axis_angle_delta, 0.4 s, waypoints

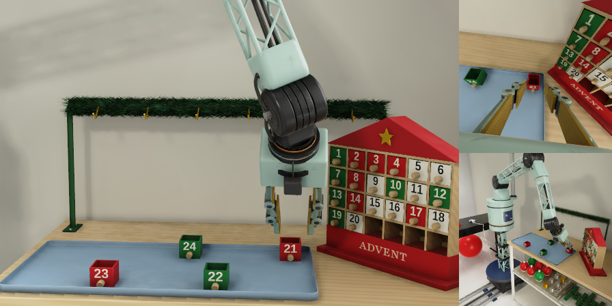R 870 39 99, 5 67 -75, 100 -7 0, 54. Base. Camera 796 -1362 448, -4 99 -15, 100 4 1

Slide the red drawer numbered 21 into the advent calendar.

position: -0.4 2.1 -5.0; rotation: 0.04 0.03 1.00 2.7
base: 0.0 0.0 0.0
